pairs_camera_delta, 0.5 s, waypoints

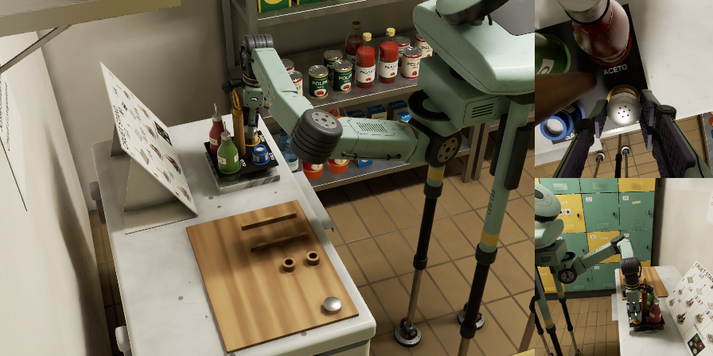R -47 -140 1852, -9 77 63, -5 -64 77, 38. Camera 1181, -4 -77 -64

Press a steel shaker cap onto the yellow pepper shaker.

position x=+0 y=+0 z=+0 rotation rx=-0.2 ry=-0.2 rz=+0.2 grip=+16
